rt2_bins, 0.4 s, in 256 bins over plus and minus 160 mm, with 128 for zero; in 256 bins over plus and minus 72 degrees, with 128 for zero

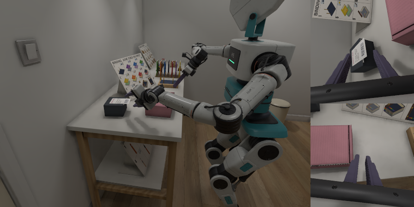R 443 -152 915, 57 -11 -82, -22 -98 -2, 18. L 675 129 906, 66 -62 -43, -59 -7 -80, 63. Base. Camera 407 957 1289, 14 -89 -42, -99 -16 1

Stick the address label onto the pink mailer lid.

0 128 128 128 128 128 128 219 129 129 127 128 127 128 129 128 128 128
